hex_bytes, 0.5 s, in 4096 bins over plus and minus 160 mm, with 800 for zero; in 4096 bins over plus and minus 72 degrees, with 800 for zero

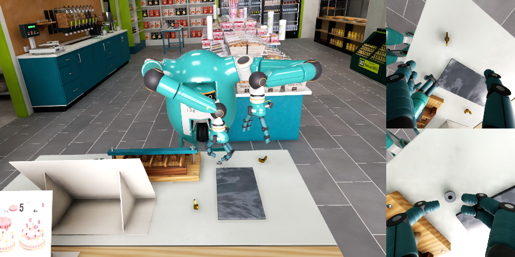R 85 669 1161, 0 100 0, 85 0 -53, 36, tips 0 -28 130, 12 26 131, -12 25 130. L 242 533 1119, 0 100 -1, 43 -1 -90, 126, tips 0 75 146, 12 -74 146, -12 -74 147. Base. Camera 696, -2 40 91, 100 5 0

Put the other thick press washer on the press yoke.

7FC7FB9387EF80A810B61800800800800800800800800800800800800800800800000800800800800800800800800800800800800
